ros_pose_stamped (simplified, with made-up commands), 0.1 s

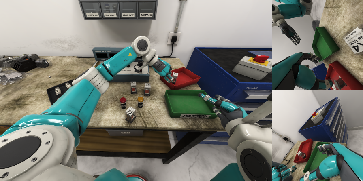R 358 -8 1046, 56 82 -14, 73 -56 -39, 63, tips 10 -8 81, 14 69 82, 3 70 83, -8 70 80, -19 69 68. L 445 148 996, 66 -16 -74, 33 94 9, 48, tips 10 -2 82, 16 -60 83, 4 -60 83, -7 -27 43, -14 -26 39. Camera 110 51 1225, 58 44 -69, 60 -80 0
right_pose: {position: {x: 0.3584, y: -0.0075, z: 1.0458}, orientation: {x: -0.725, y: -0.214, z: -0.506, w: 0.415}}
right_gripper: {position: 0.0634}
right_thumb: {thumb_x: 0.0098, thumb_y: -0.0076, thumb_z: 0.0813}
right_index: {index_x: 0.0139, index_y: 0.0694, index_z: 0.0821}
right_middle: {middle_x: 0.0026, middle_y: 0.0698, middle_z: 0.0827}
right_ring: {ring_x: -0.0083, ring_y: 0.0701, ring_z: 0.0803}
right_little: {little_x: -0.0186, little_y: 0.0686, little_z: 0.0676}
left_pose: {position: {x: 0.4453, y: 0.1479, z: 0.9964}, orientation: {x: 0.175, y: 0.915, z: -0.017, w: 0.362}}
left_gripper: {position: 0.0477}
left_thumb: {thumb_x: 0.0103, thumb_y: -0.0020, thumb_z: 0.0819}
left_index: {index_x: 0.0157, index_y: -0.0596, index_z: 0.0825}
left_middle: {middle_x: 0.0043, middle_y: -0.0596, middle_z: 0.0825}
left_ring: {ring_x: -0.0069, ring_y: -0.0270, ring_z: 0.0433}
left_little: {little_x: -0.0144, little_y: -0.0261, little_z: 0.0394}

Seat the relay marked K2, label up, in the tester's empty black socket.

right_pose: {position: {x: 0.3581, y: -0.0074, z: 1.0459}, orientation: {x: -0.725, y: -0.214, z: -0.506, w: 0.415}}
left_pose: {position: {x: 0.4107, y: 0.1590, z: 0.9990}, orientation: {x: 0.293, y: 0.899, z: -0.045, w: 0.323}}
left_gripper: {position: 0.0479}
left_thumb: {thumb_x: 0.0103, thumb_y: -0.0019, thumb_z: 0.0819}
left_index: {index_x: 0.0157, index_y: -0.0598, index_z: 0.0825}
left_middle: {middle_x: 0.0042, middle_y: -0.0597, middle_z: 0.0825}
left_ring: {ring_x: -0.0070, ring_y: -0.0270, ring_z: 0.0431}
left_little: {little_x: -0.0140, little_y: -0.0262, little_z: 0.0391}
